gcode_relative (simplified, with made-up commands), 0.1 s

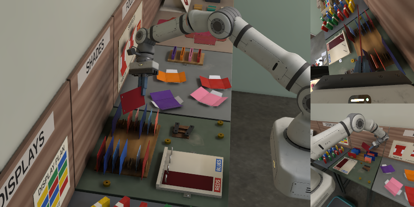R 670 -192 177, -7 64 -77, 90 -28 -32, 2. Base. Camera 413 1366 1067, 11 -85 -51, -99 -16 5

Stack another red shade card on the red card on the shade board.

G91 G1 X-14.1 Y14.5 Z-0.2 A1.8 B2.5 C-2.3 S0.0
